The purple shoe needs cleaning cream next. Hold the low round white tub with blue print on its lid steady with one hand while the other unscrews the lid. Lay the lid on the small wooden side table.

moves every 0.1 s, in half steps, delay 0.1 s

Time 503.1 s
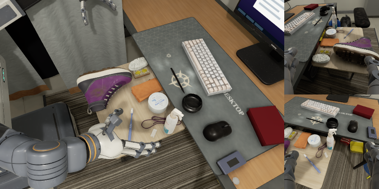C558 R499623298561560551567494426126t500425646i512574647m488574647e441596275 L454637443556549434419515443126t500575645i512426647m488426647e406612466

R503504501 L503504501
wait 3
R500516511502498499500 L506506476511508494500
R499532522503494497500 L511510449523520487500
R498548530506492494500 L517514424539534479500
R500556536507490491500 L521516410551546471500
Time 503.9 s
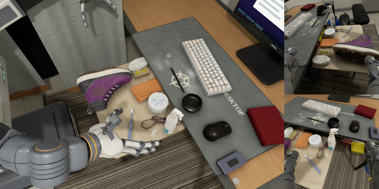C558 R499627300561558554569494428126t500425646i512574647m488574647e441602276 L456638436553554434415526454126t500575645i512426647m488426647e409610457

R503562539510488488500 L520516403559558464500
R510566541512486485500 L520516408563564462500
R514568540514488486500 L519516412562570461500
R516568539514490486500 L519514417560574461500
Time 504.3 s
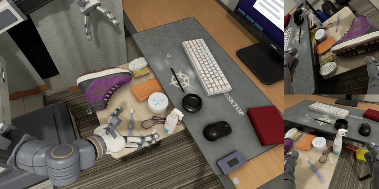C558 R500640309561548563575493434126t500425646i512574647m488574647e441618278 L460641416542570442418557510126t500575645i512426647m488426647e417605436

R516568539512494487500 L518514421559576462500
R514568540511496490500 L518514426559576462500
R512568540510500492500 L516514426555578463500
R510568541510502492500 L514514427553580464500
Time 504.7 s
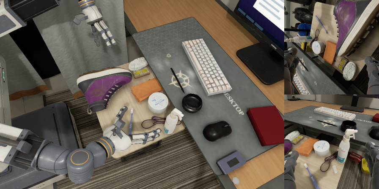C558 R503654317562536570577493436126t500425646i512574647m488574647e443634282 L463644399533583455459556572126t500575645i512426647m488426647e424601416

R509568542508504493500 L517514428554582466500
R509568542505504496500 L516514426552584467500
R507566544504506499500 L515514424551584469500
R504566545502508499500 L515514424551584471500
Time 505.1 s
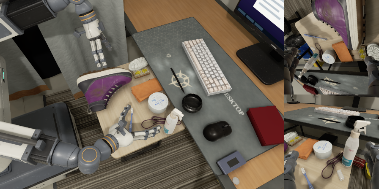C558 R505668326565530570574493434126t500425646i512574647m488574647e442647289 L467646383531590470523524594126t500575645i512426647m488426647e426600396

R502564546500508500500 L516516420551584471500
R499564545499508503500 L516516415549586472500
R497560544499508503500 L517518411550584474500
R494554543499506503500 L516518409547578477500
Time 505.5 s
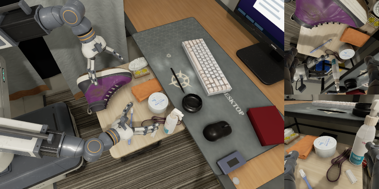C558 R505681336569530566570494429126t500425646i512574647m488574647e440657298 L470649366536592484575482563126t500575645i512426647m488426647e427602374

R496546536 L516516420538560482500
R499536526 L514514438526542489500
R500522513498500501500 L507510466512522493500
hold
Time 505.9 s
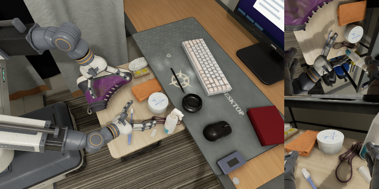C558 R504689342570530564569494428126t500425646i512574647m488574647e439662303 L473652350541591492590461522126t500575645i512426647m488426647e426604360

hold
R501502502
hold
L503502501
L503504501
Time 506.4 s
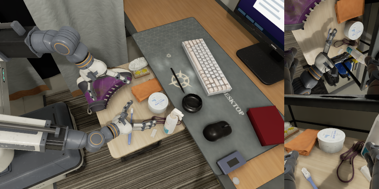C558 R504689342570531564569494428126t500425646i512574647m488574647e439662303 L473652350542590492589461521126t500575645i512426647m488426647e426604360

R501504502 L503506503
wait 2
L503502501
R503504501
R510510511t500508500i500495500m500495500
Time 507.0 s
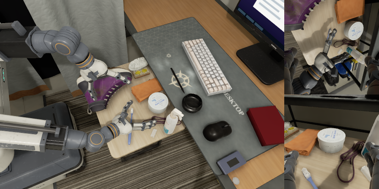C558 R504690342570531564569494428126t500425646i512574647m488574647e439662303 L474652350542591492589461521126t500575645i512426647m488426647e427604360

R526522525t500510500
R539532537t500504500i500496500m500496500
R545538543t500502500i500496500m500496500
R549536546t500501500i500496500m500496500
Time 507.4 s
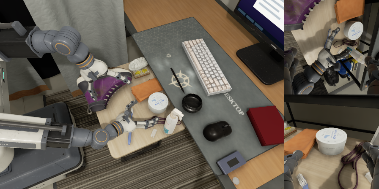C558 R510694348570531564569494428118t500433646i512568647m488568647e447667309 L474652350542591492589461521126t500575645i512426647m488426647e427604360

R550532546t500501500i500501500m500501500
R545526541t500508502i500494502m500494502
R536518536t500501499i500498499m500498499
R525512523t500509502i500492502m500492502
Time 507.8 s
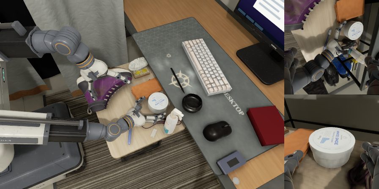C558 R519700357570531564569494428110t500437647i512564648m488564648e456673316 L474652350542591492589461521126t500575645i512426647m488426647e427604360

Rt500523501i500482502m500482502
Rt500497499i500502499m500502499
hold
Rt500485497i500509497
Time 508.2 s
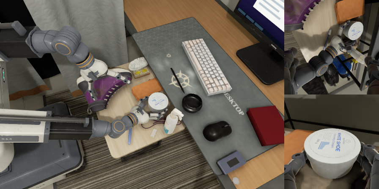C558 R521701359570531564569494428096t500444647i512558648m488556649e457673317 L474652350542591492589461521126t500575645i512426647m488426647e427604360

Rt500494499i500504499
hold
hold
hold
Rt500512501i500507500m500486501
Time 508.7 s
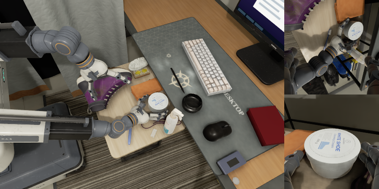C558 R521701359570531564569494428112t500435646i512564647m488563647e457673317 L474652350542591492589461521126t500575645i512426647m488426647e427604360

Rt500519502i500515496m500475502
Rt500518502i500516495m500475502
Rt500515500i500515494m500475499
Rt500516499i500512495m500475498
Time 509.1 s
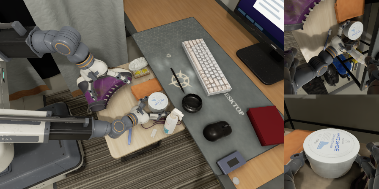C558 R521701359570531564569494428098t500448648i512579643m488547649e457673317 L474652350542591492589461521126t500575645i512426647m488426647e427604360

Rt500519500i500510496m500475498
Rt500524499i500507496
Rt500529499
R503504501t500531498
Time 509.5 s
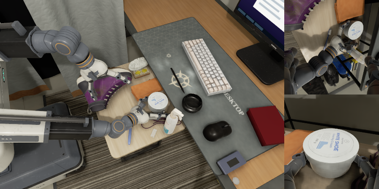C558 R521701359570531564569494428101t500450648i512591638m488547649e457673317 L474652350542591492589461521126t500575645i512426647m488426647e427604360

Rt500531497m500474497
hold
hold
hold
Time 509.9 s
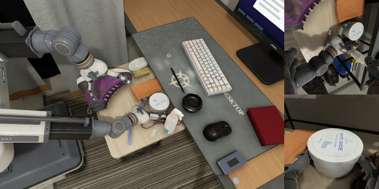C558 R522701359570531564569494428098t500457649i512592637m488552648e457673317 L474652350542591492589461521126t500575645i512426647m488426647e427604360

hold
R500504500
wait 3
R490486495 Lt500495500i500505500m500505500
R473470489
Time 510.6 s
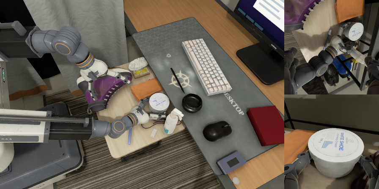C558 R521700359570531564569494428098t500458649i512592637m488553648e457672317 L474652350542591492589461521126t500574646i512427647m488427647e427604360

R448466478500496500500 Lt500495500i500505500m500505500
R429476468500492500500 L504504501501500502500t500496500i500504500m500504500
R418488466502482499500 L520518497502500510500t500496500i500504500m500504500
R416494467504470499500 L540536492504500522500
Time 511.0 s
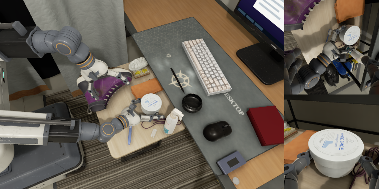C558 R507694352566531569573494432097t500458649i512592637m488553648e445666309 L475653350539592492591463521116t500567646i512434647m488434647e430605360

R416496468504464499500 L554552491508500533500t500493502i500506501m500506501
R417496470502464499500 L556566490509500543500t500499500i500501500m500501500
R428496477501470497500 L546580492508500546500t500493501i500506501m500506501
R445498484502480499500 L534588494509500542500t500502499i500498499m500498499
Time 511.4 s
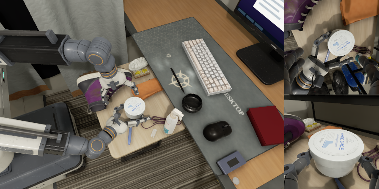C558 R489692346548528583587494451097t500458649i512592637m488553648e438666297 L485667348511599498598490520107t500563647i512438647m488438647e456611354

R472500493502490499500 L518580498505500526500t500503499
R491502499 L508562499
L501536502
hold
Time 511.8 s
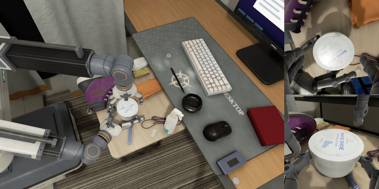C558 R485692345545527585589494455097t500458649i512592637m488553648e437666296 L487679348500600500598501519112t500565646i512436647m488436646e465622353

hold
hold
L505514502t500493500i500505500m500505500
L510524505
L508528505t500495500i500505500m500505500
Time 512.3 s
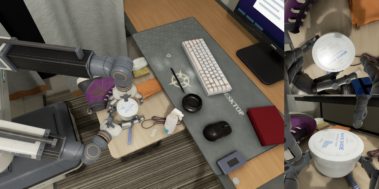C558 R485692345545527585589494455097t500458649i512592637m488553648e437666296 L488681348500600500598500519106t500562646i512438646m488438646e466624353

L503524503i500506500m500506500
L503518501i500506500m500506500
L503512501t500499500i500506500m500506500
L501508502500496500500t500497500i500506500m500506500
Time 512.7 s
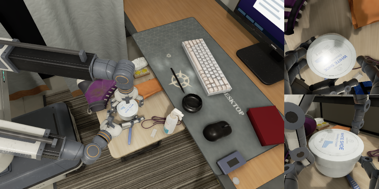C558 R485692345545527585589494455097t500458649i512592637m488553648e437666296 L489685348500600500598500519097t500559646i512445646m488445646e466627353

L501506502500494500500t500496499i500501500m500501500
L501506502500494500500t500496500
L501504502500492500500t500496500
L500504500500490500500t500498500
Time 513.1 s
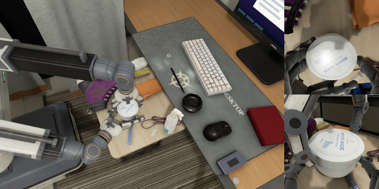C558 R485692345545528585589494455097t500458649i512592637m488554648e437666296 L489686348500600500597500523092t500555645i512446646m488446646e466627353

L500502500500486500500t500487501i500512501m500513501
L500504500500478500500t500473499i500524500m500524500
L503502501500468500500t500462494i500533497m500533497
L503504501500448500500t500462494i500531497m500532497
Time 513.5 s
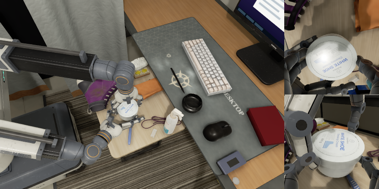C558 R485692345544527585590494456097t500459649i512592637m488554648e437666295 L488686348500600500594500535088t500553646i512448647m488448647e466627353

L501502502500428500500t500461494i500532497m500533497
L501502502500408500500
L501502502500392500500
L501502502500384500500
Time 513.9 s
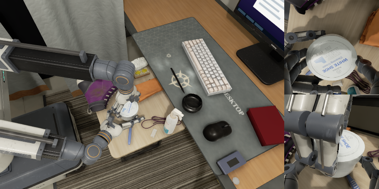C558 R485692345544527585589494456097t500459649i512592637m488554648e437666295 L489685348500600500560500580087t500552646i512448647m488448647e466627353

L501502502502384499500
L503502501502384499500
L503502501500384500500
L501502502500384500500
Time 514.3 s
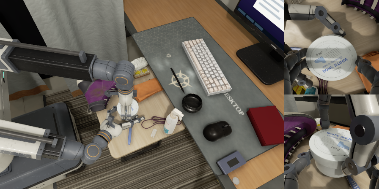C558 R485692345544527585589494455097t500459649i512592637m488554648e437666296 L489685348500600500480500598087t500552646i512448647m488448647e466627353

L501502502500384500500
L501502502500384500500
L501502502501384502500
L501502502501384502500
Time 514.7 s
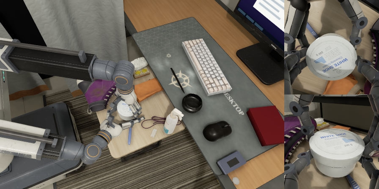C558 R485692345544527585589495455097t500459649i512592637m488554648e437666296 L489685348501600500413501550087t500552646i512448647m488448647e466627353

L501502502500384500500
L501502502500384500500
L501502502500384500500
L501502502500384500500
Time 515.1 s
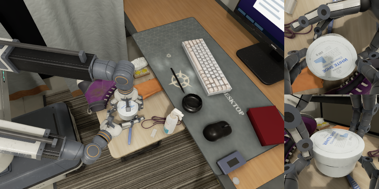C558 R485692345544528585589494455097t500459649i512592637m488554648e437666296 L489685348500600500405500468087t500552646i512448647m488448647e466627353

L501502502500384500500
L501502502500386500500
L499502503500386500500
L499500503500384500500
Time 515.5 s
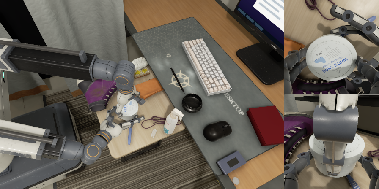C558 R485692345544528585589494455097t500459649i512592637m488554648e437666296 L489685348500600500461500408087t500552646i512448647m488448647e466626353

L499496503500384500500
L501496502500384500500
L500494500500392500500
L500496500500432500500
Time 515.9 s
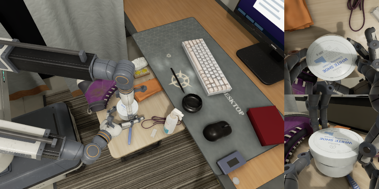C558 R485692345545528585589494455097t500459649i512592637m488554648e437666296 L489684348500600501543501410087t500553646i512449647m488448647e466626353

L500500500498474501500
hold
hold
L501470502
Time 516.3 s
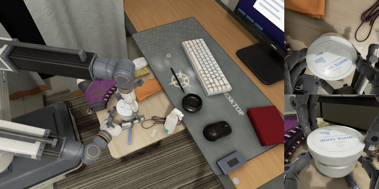C558 R485692345545527585589494455097t500459649i512592637m488554648e437666296 L489683348500600500561500421087t500553646i512449647m488448647e466625353

R505502502 L497436503
R524504508498506501500 L487414505
R546506515498514501500 L475408507
R568508524498526501500 L469416507500500500500
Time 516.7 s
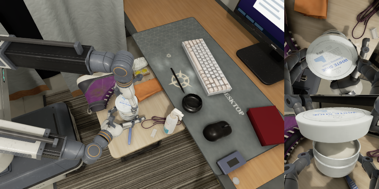C558 R489692346547528584588494453097t500459649i512592637m488554648e439666298 L487669349500600500561500420086t500552646i512449647m488449647e464611354

R583508530498536501500 L469434507
R591508535497538503500 L481466507
R592510537496534501500 L493490505
R588516537498524501500
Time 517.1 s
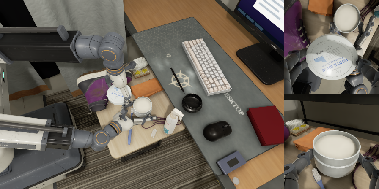C558 R506694352565530570574495433097t500459649i512592637m488554648e447667310 L481657350500600500561500420086t500553646i512449647m488449647e459603355

R578524534
R556532525500504500500
R533534514
R513522506
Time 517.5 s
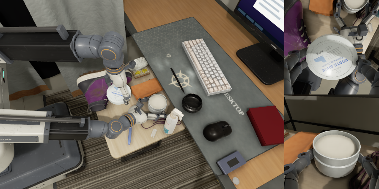C558 R521699358570531564569494428097t500459649i512592637m488554648e457673316 L481657350500600500561500420086t500553646i512449647m488449647e459603355

hold
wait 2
R500504500t500518497m500475499
Rt500506500m500492501
R500504500t500499500m500501500
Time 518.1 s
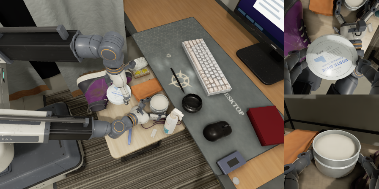C558 R521701359570531564569494428098t500459649i512592637m488555648e457673317 L481657350500600500561500420086t500553646i512449647m488449647e459603355

R497504499t500498500m500502500
R495502498t500497501m500502501
R490500495t500497501m500503501
R470490483t500481500i500492505m500512500
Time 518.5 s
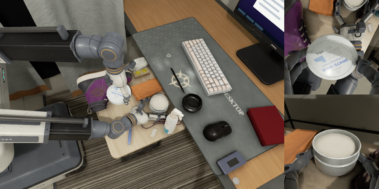C558 R520700358570531564569494428104t500455650i512592637m488559649e456673316 L481657350500600500561500420086t500553646i512449647m488449647e459603355

R447480470t500477498i500487508m500512499
R428472458t500480496i500486507m500509498
R422470447498498501500t500488496i500489505
R429468434491494505500i500493503m500502499
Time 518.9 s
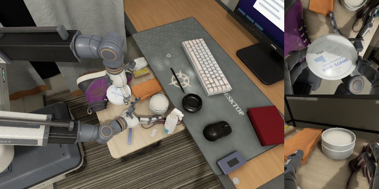C558 R506695349570531564569494428126t500431647i512578644m488571647e442667309 L481657350500600500561500420086t500553646i512449647m488449647e459603355

R444468420485490512500t500496499i500495502 L499506498500502500500
R465472408479486518500t500498499i500496501 L493524486500518500500
R484478402474482522500 L484546474500538500500
R501478396469480526500 L480562467500560500500
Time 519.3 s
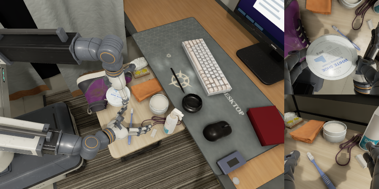C558 R497688330559547565576492436126t500428646i512572646m488571647e439653294 L479662347500600500549500413086t500553646i512449647m488449647e458607352

R509476395466480529500t500499500 L479570465500576500500
R516472397464478530500 L481576471500582500500
R520466397466478529500 L485582476500580500500
R524460400467480527500 L490592484498560501500
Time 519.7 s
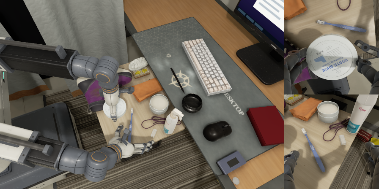C558 R499682308537572558587495451126t500427646i512572646m488572647e453637279 L475677340500600501494501400086t500553646i512449647m488449647e453620346

R525458404470482523500 L495598493498536501500
R525462415475486520500 L497596499
R521468429482490515500 L500588500500504500500
R513480459490494508500 L500568500
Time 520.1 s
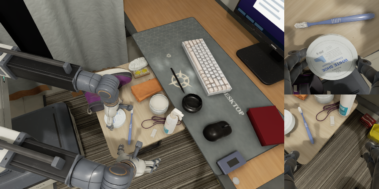C558 R503674289521586547592500461126t500427646i512572646m488572647e468624269 L475697339500600500478500402086t500553646i512449647m488449647e453636345

L501546502
L501524502
hold
hold
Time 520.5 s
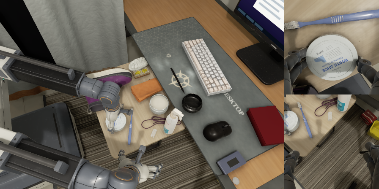C558 R503673287519587546592500461126t500427646i512572646m488572647e469623268 L475702339500600501478501402086t500553646i512449647m488449647e453641345

hold
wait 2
R501502504
hold
hold
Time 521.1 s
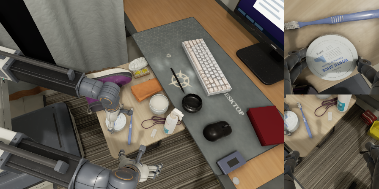C558 R503673288519587546592500461126t500427646i512572646m488572647e469623268 L475702339500600501478501402087t500553646i512449647m488449647e453641345

hold
Lt500480499i500516500m500516500
Lt500501500i500500501m500500501
L501504502t500501500i500499500m500499500
L501502502t500502500i500497500m500497500
L499500503t500503500i500496500m500497500
L499492503t500508500i500492500m500492500
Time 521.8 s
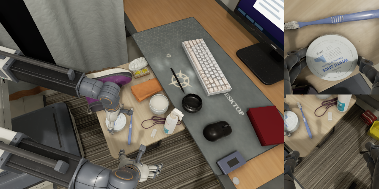C558 R503673288519587546592500461126t500427646i512572646m488572647e469623268 L475702339500600501478501402093t500556646i512446647m488446647e452641345

L501464502t500513500i500487500m500487500
L501436502499500498500t500509500i500490500m500490500
L499414503497500491500
L494406502494500483500
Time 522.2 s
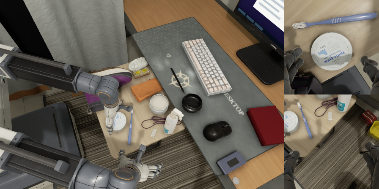C558 R503673288519587546592500461126t500427646i512572646m488572647e469623268 L475690339503600500478500402116t500568646i512434647m488434647e451630346

L487408505492500473500
L479418507490500467500
L468426512490500465500
L460430514490500467500
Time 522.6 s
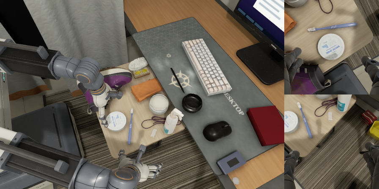C558 R503673288519587546592500461126t500427646i512572646m488572647e469623268 L471671340525597493478499402117t500568646i512434647m488434647e433616351

L454436514492500471500
L456448514494500477500
L472470510495500487500
hold
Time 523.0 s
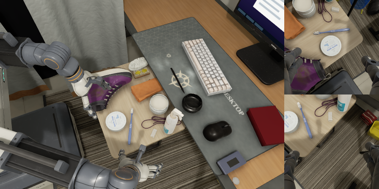C558 R503673288519587546592500461126t500427646i512572646m488572647e469623268 L462659342541591489478498403117t500568646i512434647m488434647e416610355

hold
hold
hold
hold
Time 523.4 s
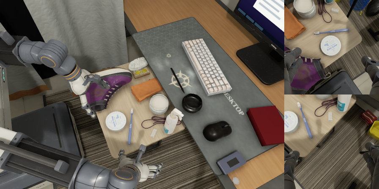C558 R503673288519587546592500461126t500427646i512572646m488572647e469623268 L462659342541591489478498403117t500568646i512434647m488434647e416610356

hold
hold
hold
hold
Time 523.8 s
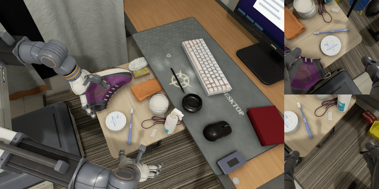C558 R503673288519587546592500461126t500427646i512572646m488572647e469623268 L462659342541591489478498403117t500568646i512434647m488434647e416610356

hold
hold
hold
hold
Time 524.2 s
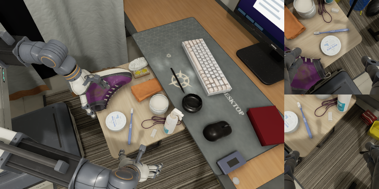C558 R503673288519587546592500461126t500427646i512572646m488572647e469623268 L462659342541591489478498403117t500568646i512434647m488434647e416610355

done
